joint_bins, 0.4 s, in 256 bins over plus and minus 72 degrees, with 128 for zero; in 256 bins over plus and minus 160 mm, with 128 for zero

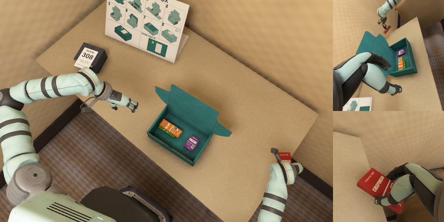R joints 49 49 -28 66 50 -81 101, 652 -441 86, 20 13 -97, 56 -83 1, 50, tips 13 5 104, 18 67 105, 3 68 105. L joints 55 77 -31 120 120 -79 16, 438 201 260, 0 0 -100, -49 87 0, 53, tips 12 -6 105, 18 -72 106, 3 -73 106. Torso joints 241. Base. Camera 235 -139 1144, 30 21 -93, 56 -83 -1

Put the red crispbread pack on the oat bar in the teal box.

117 132 131 158 133 115 136 112 128 128 128 128 128 128 128 128 128 128 129 128 129 128 128 128 169 128 128 128 128 128 128 128 128 128 128 128 128 128
